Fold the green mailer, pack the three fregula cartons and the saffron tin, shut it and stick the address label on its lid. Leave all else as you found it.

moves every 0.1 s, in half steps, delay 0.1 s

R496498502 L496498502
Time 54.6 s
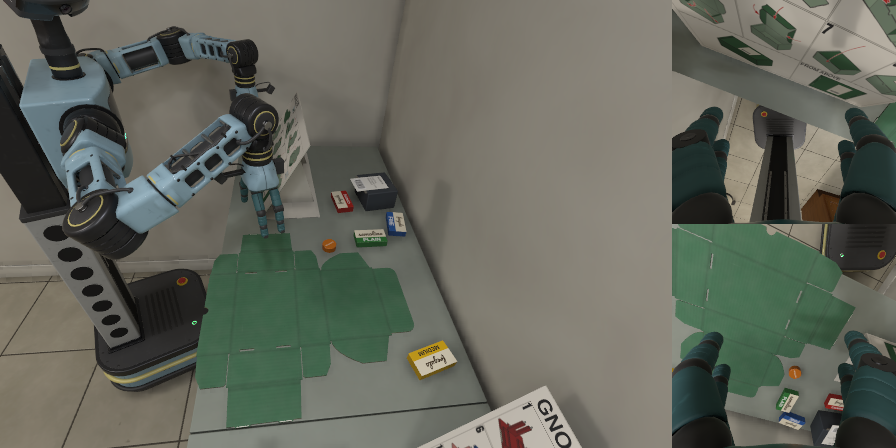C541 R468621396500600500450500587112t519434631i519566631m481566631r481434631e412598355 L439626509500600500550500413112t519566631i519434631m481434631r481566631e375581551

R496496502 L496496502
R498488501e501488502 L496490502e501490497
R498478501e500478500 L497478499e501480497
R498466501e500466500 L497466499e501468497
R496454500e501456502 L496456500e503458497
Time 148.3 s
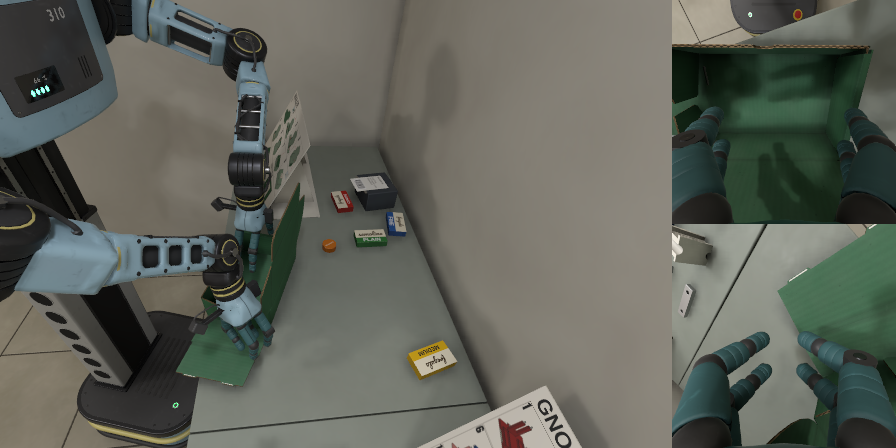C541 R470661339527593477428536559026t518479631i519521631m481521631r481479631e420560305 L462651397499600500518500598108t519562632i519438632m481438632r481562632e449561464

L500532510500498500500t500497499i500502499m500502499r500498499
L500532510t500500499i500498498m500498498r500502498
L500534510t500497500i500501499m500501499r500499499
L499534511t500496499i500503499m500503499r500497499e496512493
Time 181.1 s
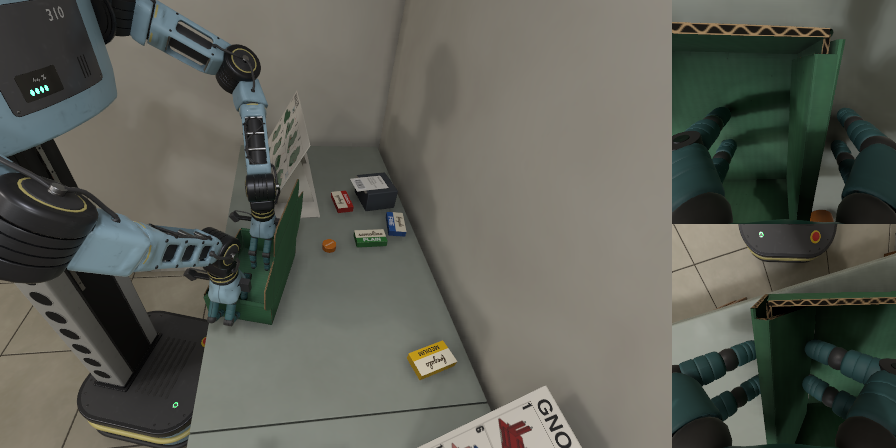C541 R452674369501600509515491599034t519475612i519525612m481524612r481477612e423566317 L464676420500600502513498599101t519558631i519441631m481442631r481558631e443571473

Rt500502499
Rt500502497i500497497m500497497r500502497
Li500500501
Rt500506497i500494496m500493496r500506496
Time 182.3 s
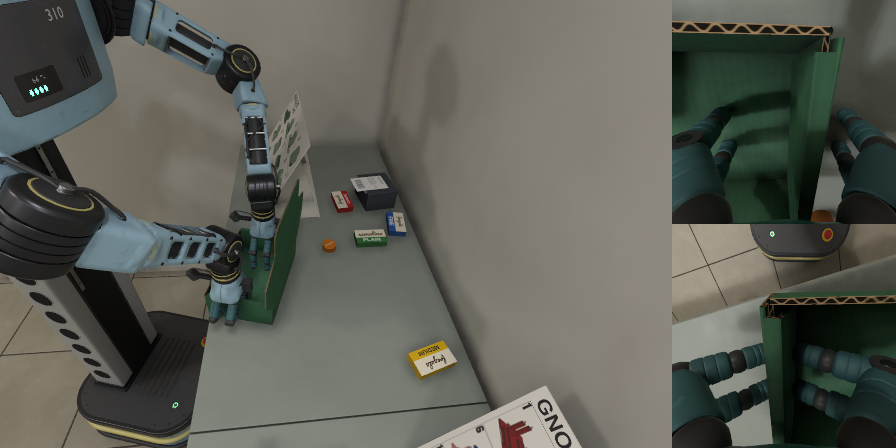C541 R453675367499600500515500599012t519485607i519513606m481513606r481486607e423568320 L464676420500600502513498599100t519558631i519442631m481442631r481558631e443571472

Rt500503500i500498501m500497500r500504499
Li500500499
Rt500503499i500497500m500496499r500506498
Ri500498499r500506497 Lm500501500
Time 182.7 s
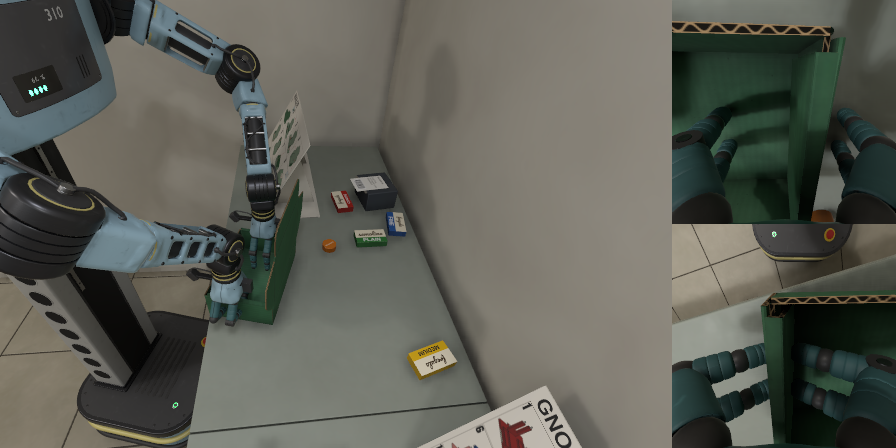C541 R453675367499600500515500599010t519486607i519512607m481512607r481486607e423568320 L464676420500600502513498599100t519558631i519442631m481442631r481558631e443571472

R502502501i500499499m500498498r500505497
R502502500t500502499i500499500m500499499r500503498
R501502498i500501501
R501502498m500499500r500502499
R501502498 Li500500501m500501501
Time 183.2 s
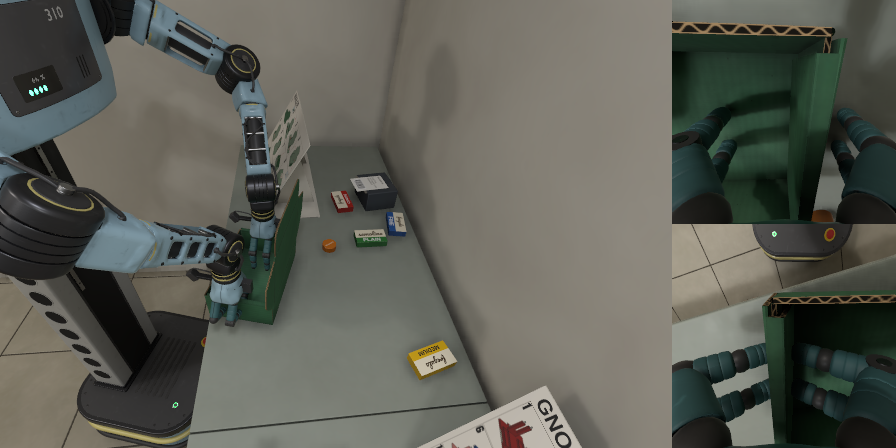C541 R453675367499600500515500599011t519486607i519513607m481513607r481487607e423568320 L464676420500600503513497599101t519558631i519442630m481442630r481558631e443571472

Rt500501500
hold
Rm500499500
Lm500501502
Rr500501499
R502508500 Li500501501
R502514500m500500501 Lm500501501
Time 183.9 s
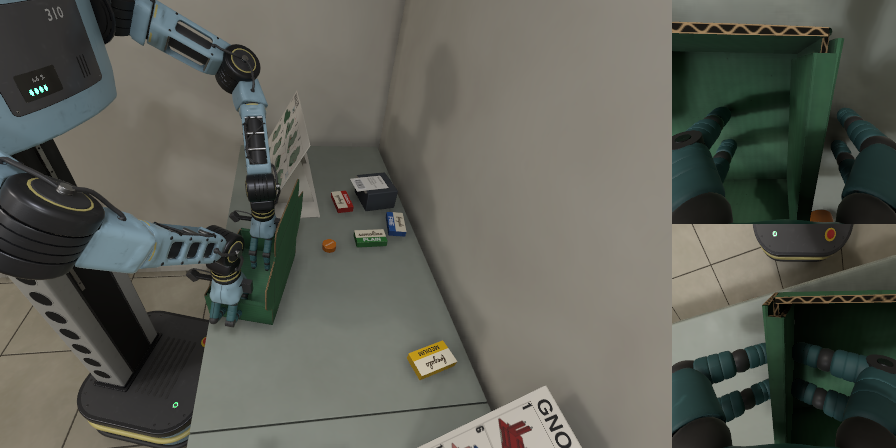C541 R453675367499600500515500599011t519486607i519513608m481513607r481486607e423568320 L464676420500600502513498599101t519558631i519442631m481442632r481558631e443571472

R500520500 Li500501500
R500522498r500501500
R498522499t500501499m500499499
R498522499i500498499m500497498r500503499 Li500501500m500501500
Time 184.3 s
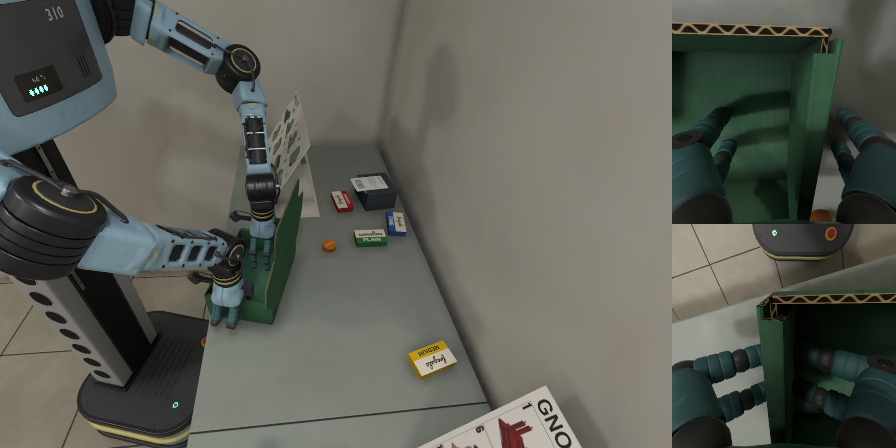C541 R453678367499600500515500599011t519486607i519514608m481514608r481486607e423570321 L464676420500600502513498599100t519558631i519442631m481442632r481558631e443571473

R498520499t500505497i500493496m500492495r500507496
Rt500508494i500487491m500487491r500513491
Rt500511491i500483487m500483488r500517487
R499508502t500510492i500487490m500487491r500514490 L498508500
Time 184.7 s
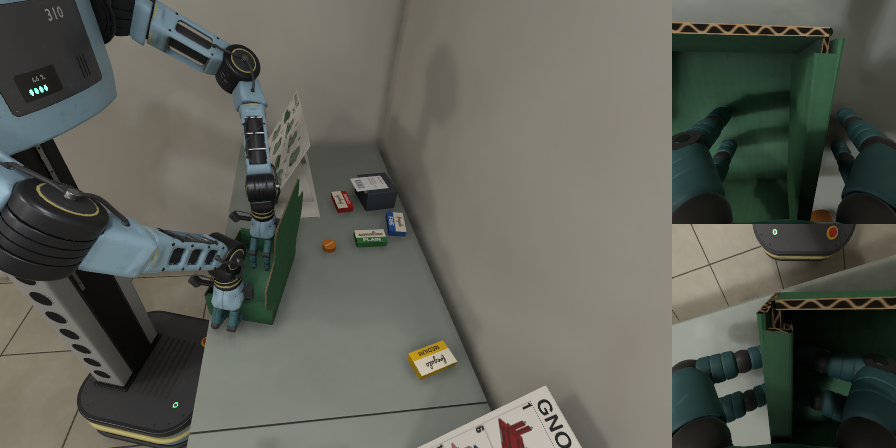C541 R453680366499600500515500599004t519489605i519509605m481509604r481490604e422571322 L464676420500600502513498599100t519558631i519442631m481442631r481558631e443571472

R498508500i500488491 L498494500
R498508500 L498476500
R498508500500500500500 L498442500
Rt500509492 L500410500
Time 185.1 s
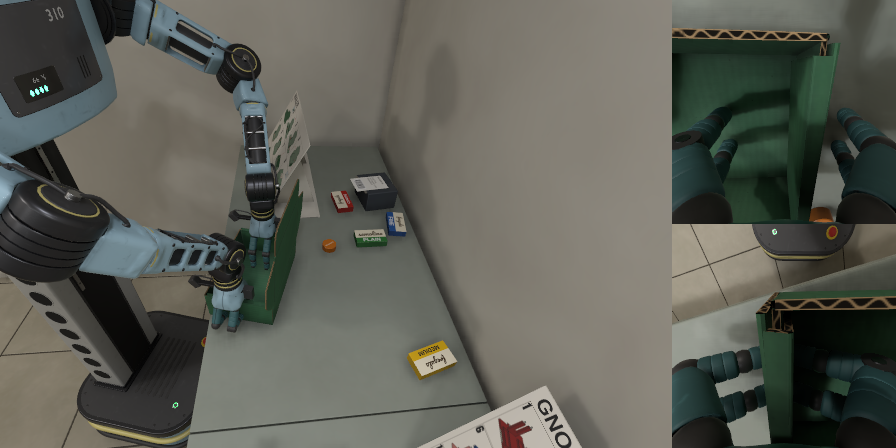C541 R453680366499600500515500599003t519490605i519509605m481509604r481490604e422571322 L463672420500600505513496599100t519558631i519443631m481443632r481558631e444569473

L499392502i500499500m500499500e515440537
L500384502e513436538
L502372508501500498500e509430543
L506360515499500496500e499424556
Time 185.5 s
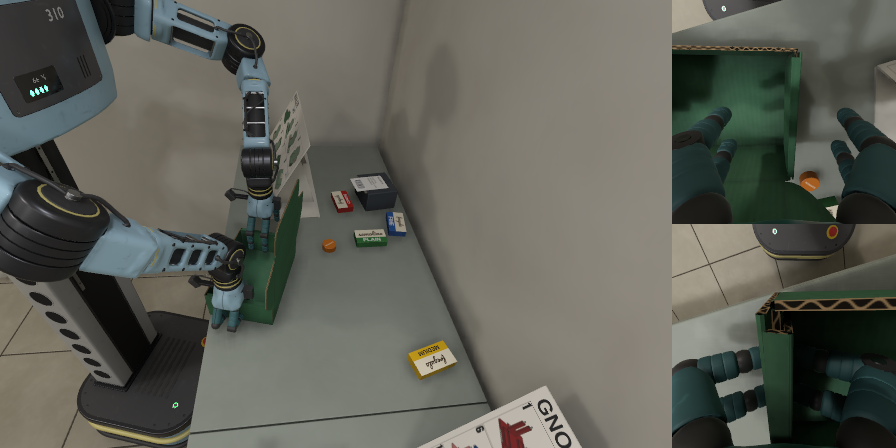C541 R453680366500600500515500599003t519490605i519509605m481509604r481490604e422571322 L464652420501600505513495599100t519558631i519442631m481442632r481558631e446558481

L508352523499500494500
L511350526499500494500
L511350526500500492500
L511348526500502492500
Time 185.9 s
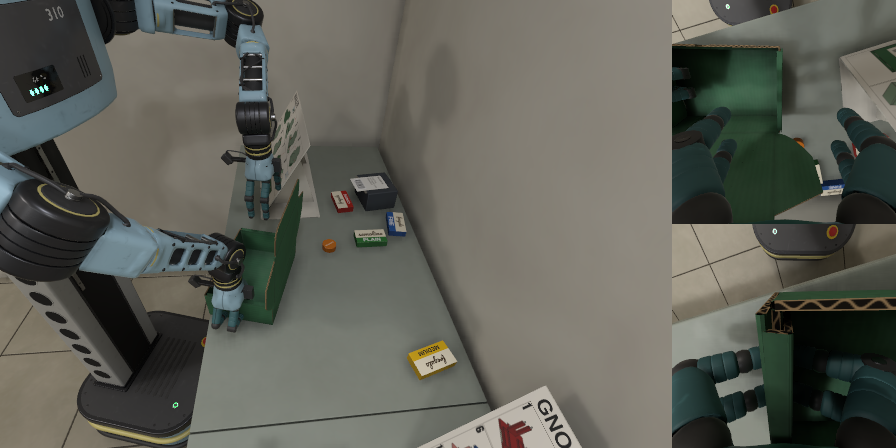C541 R453680366500600500515500599003t519490605i519509605m481509604r481490604e422571322 L465626425506600503513496599101t519558631i519442631m481442632r481558631e444545492

L512348530498502492500
L513354538497502488500e461440553
Rt500509491m500488492r500513492 L526386564495500479500e441454570
L537420594492502469500
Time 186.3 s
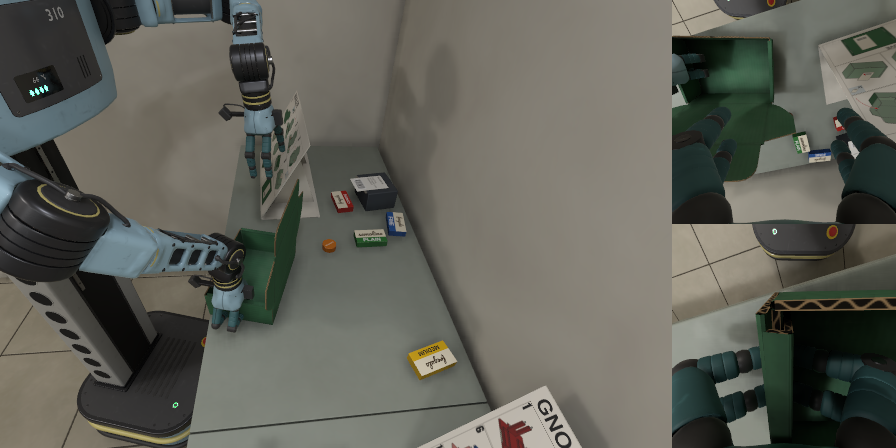C541 R453680366500600500515500599003t519490605i519509605m481509604r481490604e422571322 L469602431514599501514497599101t519558631i519442631m481442632r481558631e437535502

L544428611489502464500
L543422609489502464500
L529436577493502473500
L515464537
